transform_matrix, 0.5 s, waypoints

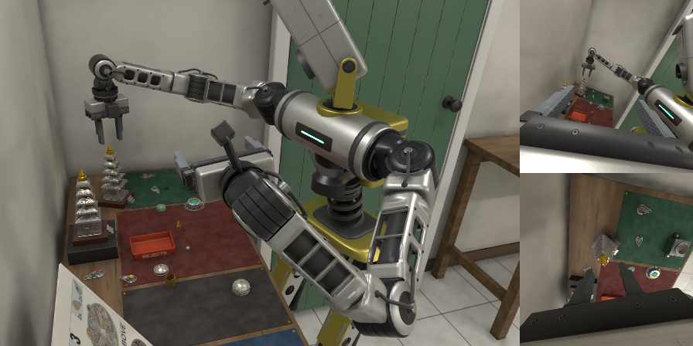R 390 -551 220, -1 -2 -100, -99 -10 1, 44. L 420 88 441, -25 -97 -7, -96 24 12, 110. Base. Camera 763 656 750, -54 -70 -46, -81 59 6
right matrix: 0.100 -0.995 -0.010 0.390 -0.995 -0.099 -0.016 -0.551 0.014 0.012 -1.000 0.220; gripper: 0.044
left matrix: 0.098 -0.964 -0.247 0.420 -0.096 0.237 -0.967 0.088 0.990 0.119 -0.069 0.441; gripper: 0.110
base: 0.000 0.000 0.000

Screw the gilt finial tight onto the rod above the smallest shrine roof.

right matrix: 0.087 -0.985 0.152 0.331 -0.970 -0.119 -0.213 -0.469 0.228 -0.129 -0.965 0.236
